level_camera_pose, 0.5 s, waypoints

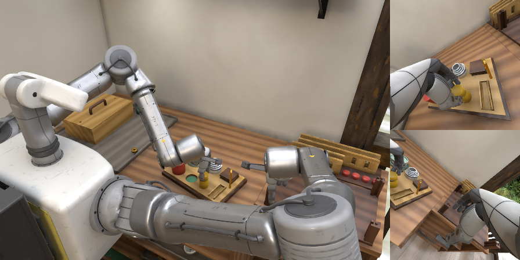R 229 690 667, 0 100 0, 41 0 91, 70, tips 12 8 134, 25 94 136, 6 94 135, -11 94 131. L 20 775 839, 1 100 3, -23 3 -97, 28, tips 14 -26 134, 26 -69 136, 7 -70 135, -11 -46 60. Base. Camera 866, -1 57 82, 100 2 0
R557673417500600500541500591070t500500500i500500500m500500500r500500500 L505694460501600503477503403028t500500500i500500500m500500500r500500500 B500500500

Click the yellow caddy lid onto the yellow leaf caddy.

Rt500499500 L505695460501600503477503403013t501486496i498508498m499506498r500501501
